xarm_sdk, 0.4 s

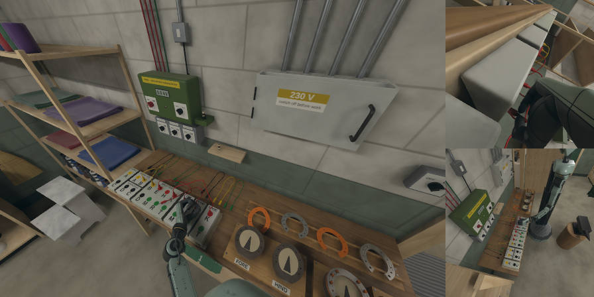R 416 -422 89, -24 -96 -18, 97 -24 0, 0, tips 21 42 129, 24 68 131, 8 52 82, -14 48 73. Base. Head -62 38. Camera 71 -77 838, 37 -70 -62, -88 -47 0
arm.set_servo_cartesian([416.4, -422.0, 88.6, -179.7, 79.9, 76.3])
arm.set_gripper_position(0)
arm.move_thumb(21.5, 42.2, 129.2)
arm.move_index(24.4, 68.1, 131.0)
arm.move_middle(8.2, 52.5, 82.4)
arm.move_ring(-13.7, 48.2, 73.4)
base.move(0.0, 0.0, 0.0)
head.move(-62.0, 38.0)

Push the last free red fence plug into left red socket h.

arm.set_servo_cartesian([418.1, -412.7, 100.0, -179.7, 80.0, 76.3])
arm.set_gripper_position(82)
arm.move_thumb(22.0, 34.6, 129.2)
arm.move_index(23.6, 77.5, 130.9)
arm.move_middle(8.2, 52.4, 89.1)
arm.move_ring(-13.7, 48.1, 78.0)
